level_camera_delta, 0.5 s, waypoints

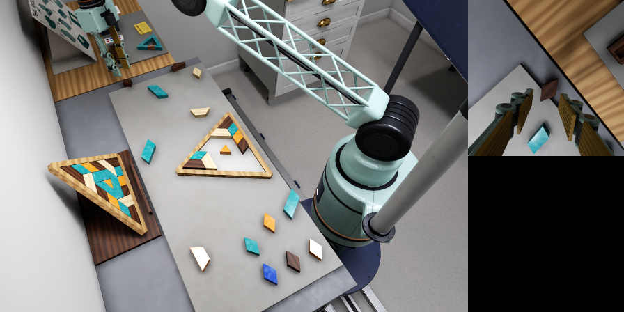R -466 830 1037, 15 97 -19, 35 13 93, 49. Base. Camera 926, -1 81 58, 100 1 0

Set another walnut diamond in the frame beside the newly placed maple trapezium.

R512553495501500501500 B500500500
